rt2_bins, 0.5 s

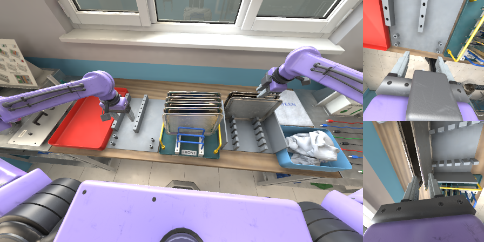R 578 -339 1106, 30 1 -95, -95 -1 -30, 27. L 419 310 1040, 0 0 -100, -1 -100 0, 70. Base. Head 5 58. Camera 119 6 1530, 53 5 -85, 9 -100 0

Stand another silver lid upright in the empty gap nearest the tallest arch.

0 139 116 92 128 128 128 178 128 128 128 128 128 128 65 128 128 128 128 128
